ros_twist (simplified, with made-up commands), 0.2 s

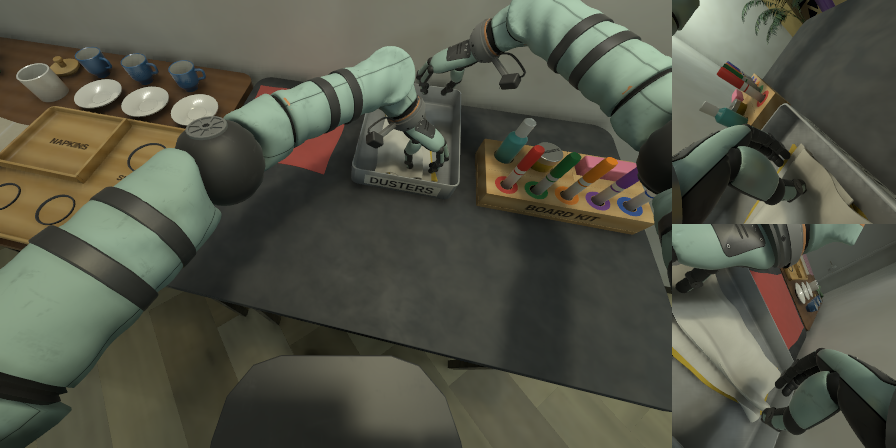R 717 -214 92, 31 -8 -95, 23 97 0, 26, tips 13 20 105, 18 58 105, 4 58 105. L 563 -173 27, 8 -2 -100, 22 97 0, 31, tips 15 -24 105, 18 -67 105, 4 -68 105. Base. Head 0 49. Camera 183 -2 468, 48 0 -88, 0 -100 0

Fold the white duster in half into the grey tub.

right_twist: {linear: {x: 0.000, y: 0.000, z: 0.000}, angular: {x: 0.00, y: 0.00, z: 0.00}}
right_gripper: {position: 0.026}
right_thumb: {thumb_x: 0.000, thumb_y: 0.000, thumb_z: 0.000}
right_index: {index_x: 0.000, index_y: 0.000, index_z: 0.000}
right_middle: {middle_x: 0.000, middle_y: 0.000, middle_z: 0.000}
left_twist: {linear: {x: -0.004, y: 0.001, z: -0.024}, angular: {x: 0.01, y: 0.02, z: 0.00}}
left_gripper: {position: 0.031}
left_thumb: {thumb_x: 0.000, thumb_y: 0.000, thumb_z: 0.000}
left_index: {index_x: 0.000, index_y: 0.000, index_z: 0.000}
left_middle: {middle_x: 0.000, middle_y: 0.000, middle_z: 0.000}
cmd_vel: {linear: {x: 0.000, y: 0.000}, angular: {z: 0.00}}
head: {pan: 0.00, tilt: 0.00}
